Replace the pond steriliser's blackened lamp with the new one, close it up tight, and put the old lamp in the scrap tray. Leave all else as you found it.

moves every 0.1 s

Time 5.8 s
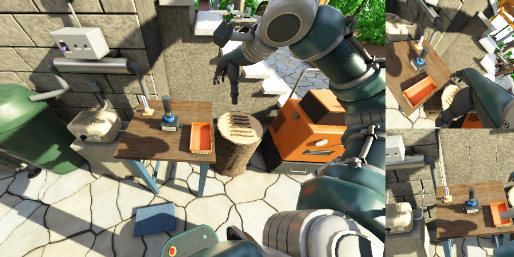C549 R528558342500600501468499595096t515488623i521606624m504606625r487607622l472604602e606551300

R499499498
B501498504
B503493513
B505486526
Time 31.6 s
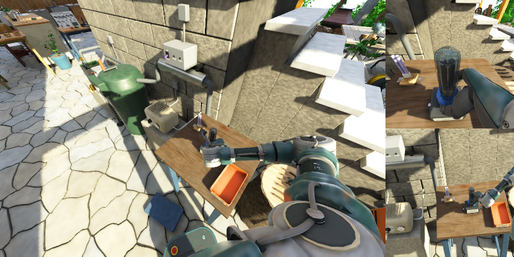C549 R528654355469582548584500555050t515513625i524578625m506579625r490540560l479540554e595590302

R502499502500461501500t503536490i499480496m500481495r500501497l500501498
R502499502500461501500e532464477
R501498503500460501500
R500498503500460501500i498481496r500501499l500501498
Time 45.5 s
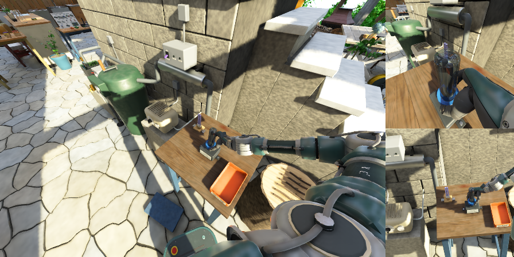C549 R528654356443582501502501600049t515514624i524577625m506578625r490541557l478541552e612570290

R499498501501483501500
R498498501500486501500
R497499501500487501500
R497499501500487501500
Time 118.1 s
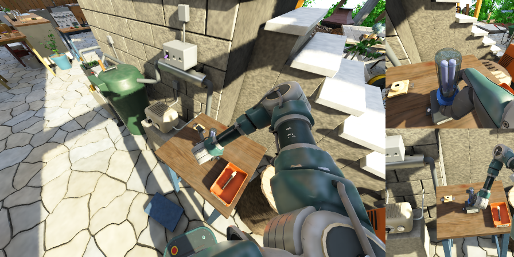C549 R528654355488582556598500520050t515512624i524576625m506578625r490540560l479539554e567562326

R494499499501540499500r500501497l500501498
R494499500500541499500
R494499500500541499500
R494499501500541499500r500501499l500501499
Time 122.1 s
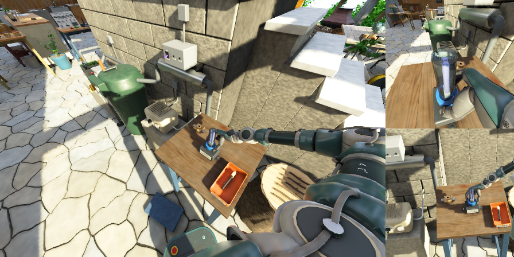C549 R529654355446582481467500594056t514510624i525580626m506581626r490543556l478542551e610570292

Rt501493500i499511499m500510500r500498504l500498504
Rt501493500i499511500m500510500r500499503l501497504
Ri499506500m500505500r500499506l501499503
Rt500499500r500499505
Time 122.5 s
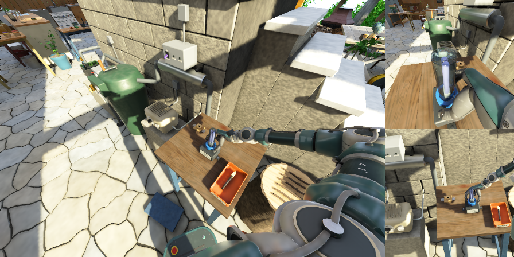C549 R529654355446582481467500595074t515502624i524591626m506591626r490541560l478540555e610570292

Rr500500504l500500502
R499499498500499500500r500500502
R498499499500492500500r500500502l500500502
R498498500500483499500
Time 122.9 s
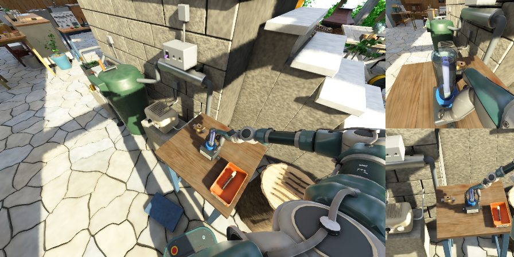C549 R529654355447582479463500593074t515503624i524591626m506591626r490541565l478540557e610571291

R497498501500473500500l501500502e489514512
R496498503500465501500
R495498503501460501500
R495499501501459500500l500499501
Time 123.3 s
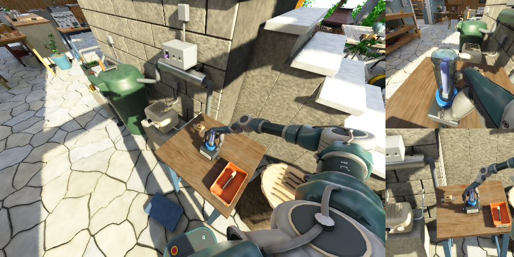C549 R528654356463582456424500564073t515503624i524591626m506591626r490541566l479540559e602578299

R495499500501459500500e458515535
R496499499500459500500e452511536
R496499498500459499500e447510535
R495500498500459499500e442507532
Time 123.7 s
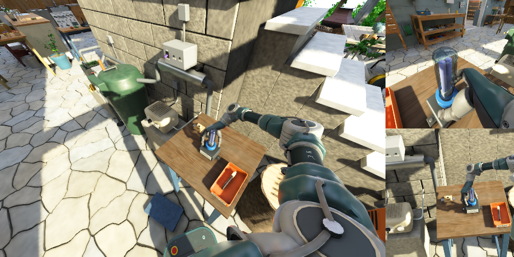C549 R527654355495582443400500509073t515503624i524591626m506591626r490541566l478539559e583584314

R495500498500459499500
R496500497500459499500
R496500496500459499500
R497500496501459499500
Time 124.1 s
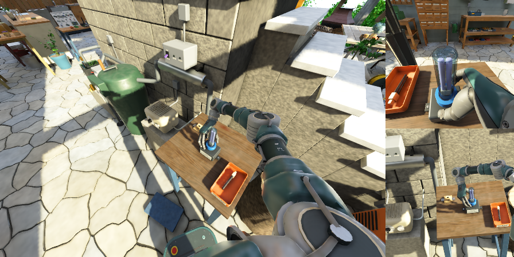C549 R527654355528582450413500450073t515503624i524591626m506591626r490541566l478539559e559586323

R497500496501459499500
R498499495500459499500e465495506
R498499494500459499500e477493504
R499499494500460500500e489492503
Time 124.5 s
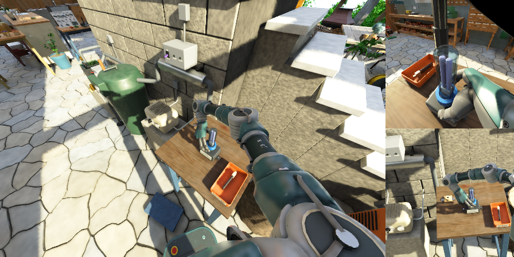C549 R527653355552582476458500409073t515503624i524591626m506591626r490541566l478539559e546584326

R499500494500460500500e494490503
R500500494500460500500e498484504
R500499494500460500500e501483504
R501499493500460500500e506485503
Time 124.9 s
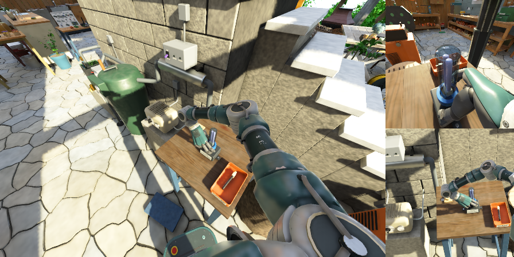C549 R527654355557582511518500402073t515503624i524591626m506591626r490541566l478539559e545577328

R501500494500460501500e507486503
R502500495500461501500
R503499495500461500500
R503499496500460500500
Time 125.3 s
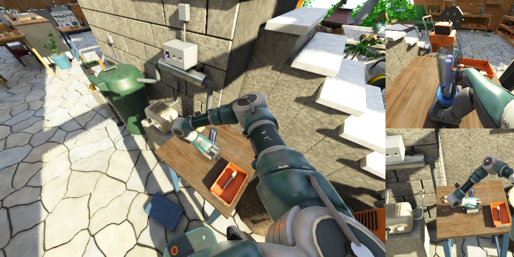C549 R528654355540582541571500430073t515503624i524591626m506591626r490541566l478539559e550571329

R503499496500460500500
R503499497500461501500
R504499498500461501500
R504500498500460500500
